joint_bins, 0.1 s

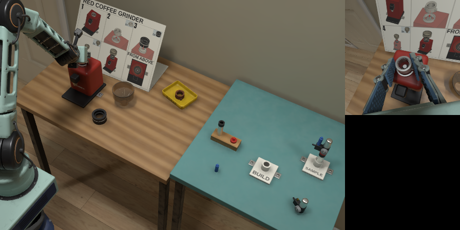R joints -28 37 -16 116 -38 -25 -146, 630 210 985, 65 35 -67, 47 -88 1, 38. Torso joints 417. Base. Camera -372 -720 2177, 58 29 -76, 49 -87 4

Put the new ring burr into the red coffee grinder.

128 128 128 128 128 128 128 52 128 128 128 128
